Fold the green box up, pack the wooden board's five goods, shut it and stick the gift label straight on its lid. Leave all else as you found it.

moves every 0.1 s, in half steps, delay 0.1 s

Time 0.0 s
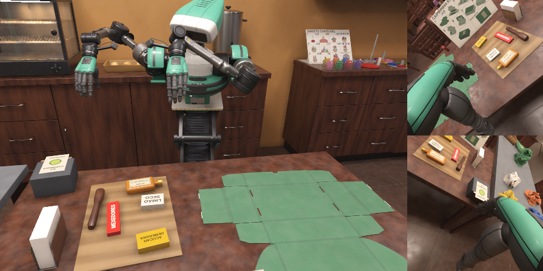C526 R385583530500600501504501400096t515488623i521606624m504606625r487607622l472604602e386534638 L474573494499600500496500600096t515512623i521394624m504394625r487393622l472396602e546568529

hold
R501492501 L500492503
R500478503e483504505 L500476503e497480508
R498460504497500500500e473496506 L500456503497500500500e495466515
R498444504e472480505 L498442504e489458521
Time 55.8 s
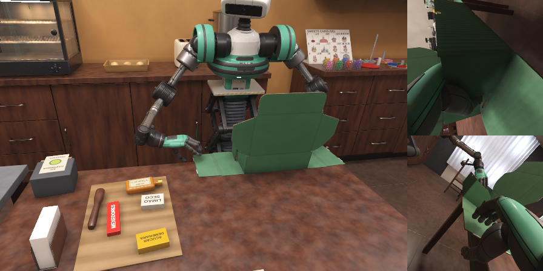C526 R491641497554584506583445510058t515510624i521583626m504583625r487584622l473582611e454597567 L600638493509574433599500514000t516458623i522446626m504448625r487450622l472451609e653596602

Rl499503498
Rl499504498
R508502500l499504498
R528500504l499504498
R548498507l499504498
R558498509l499503498
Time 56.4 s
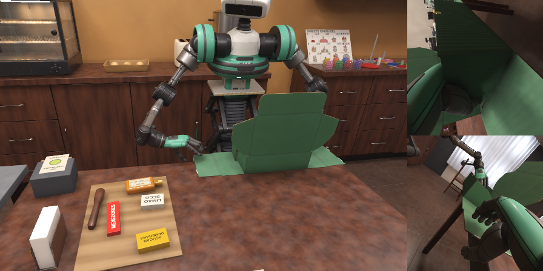C526 R493642497554584506583445510058t515510624i521583626m504583625r487584622l473582611e455598568 L600638493509574433599500514000t516458623i522446626m504448625r487450622l472451609e653596602

R554490507l499503498
R538462500l499503498
R524434494l499504498
R526412489t500502500l499504498e485486495
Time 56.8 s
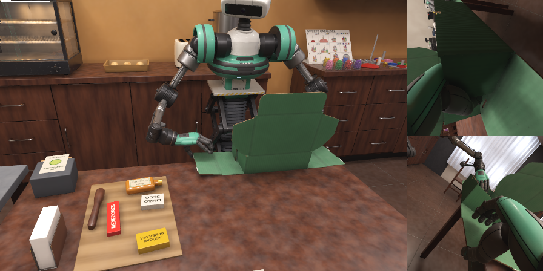C526 R503638499554584506583446510059t515509624i521583626m504583625r487584622l473582611e456600571 L600638493509574433599500514000t516458623i522446626m504448625r487450622l472451609e653596602

R536402486l499504498
R550402486500500503500l499504498
R563410488t500503500l499503498
R577418491l499503498 Li498520491l499500500
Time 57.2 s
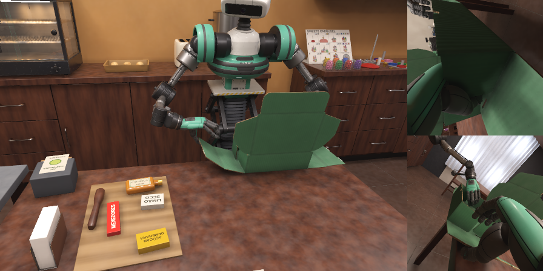C526 R510619497553584506584446510059t515509624i521583626m504583625r487584622l473582611e454598569 L600638493509573433599500514000t516458623i521445626m504448624r487450621l472451609e653596602

R585430494t499503500l499503498 Ll501500499
R595444496500500500500l499504498
R601460496t499503500l499504498
R596482494500500497500l499504498
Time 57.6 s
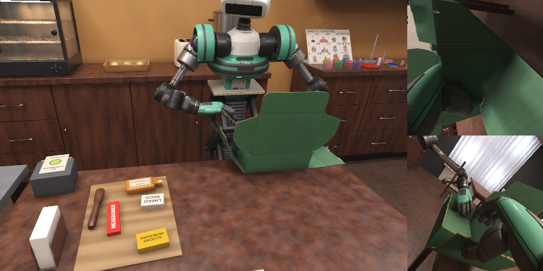C526 R526604496553585506584447510059t515510624i521583626m504583625r487584622l473582611e458597563 L600638493509574433599500514000t516458623i521445626m504448625r487450621l472451609e653596602

R585502494502498493500t500502500r500498500l499505498
R568522491502496490500t500505500i500498500m500498500r500494500l499499498 Ll499500500
R553534489502494490500t500507500i500497500l499498498
R537542487502496490500
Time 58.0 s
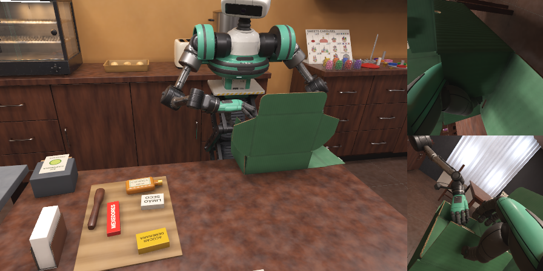C526 R544603495555583507582444511056t515512624i521583626m504583625r487582622l473583611e466600558 L600638493509574433599500514000t516458623i521445626m504448625r487450622l472450609e653596602

R523540487500498492500t500507499i500496499m500497499r500497500l500497499
R507532490t499507499i500495499m500496499r500496500l500497500
R496524493t499506499i500495499m500495499r500496500l500496500
R489520494500500503500t499507499i500494500m500495500r500496500l500496500
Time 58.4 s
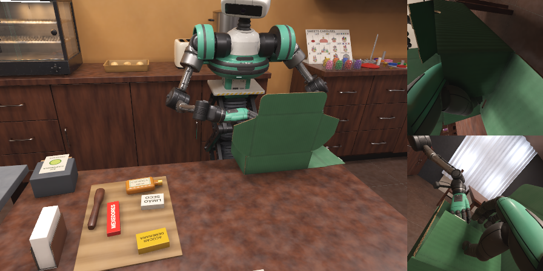C526 R549610494559580509579440512044t517520624i521578625m504579625r487576622l473578609e472601558 L600638493510574433599500514000t516458623i521445626m504448625r487450622l472450609e653596602

R490518493498500510500t498506499i500495500m500495500r500496500l500496500
R497512494495500530500t498504500i500495500m500496500r500496500l500496500
R509506497493500548500t498502500i500495499m500496500r500496500l500496500
R513502499491500558500t498501501m500496500r500496500l500496500
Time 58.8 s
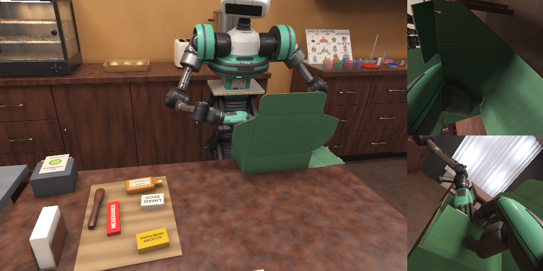C526 R547613493552585508584447513026t517531622i521571625m504573624r487571622l472573609e470600556 L600638493510574433599500514000t516458623i521445626m504448625r487450622l472450609e653596602

R510502499493502554500t499492502i500501501m500499501r500502500l500502500
R499504496495502538500t499491502
R489508491498500521500t499489502i500507502m500505501r500507500l500507500
R485510490498500513500t500488500i500511500m500509500r500509500l500508500
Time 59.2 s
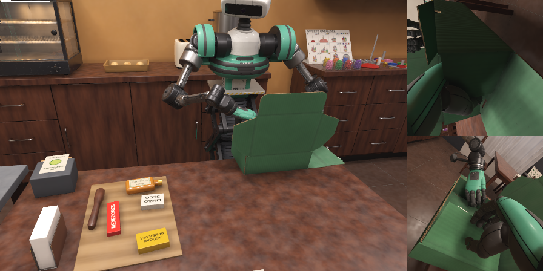C526 R547614493519598503597480515031t515526624i521571625m504571625r487571622l472573609e469594549 L600638493509574433599500514000t516458623i521445626m504448625r487450622l472450609e653596602

R485510490497500511500t500496500i500505500m500503500r500503500l500503500
R489512491498500507500t500494500i500508500m500505500r500505500l500505500
R490516493t500498500i500503500m500502500r500502500l500502500
R490520493t500492500i500508499m500508500r500508500l500508500 Lt503471484l499500500
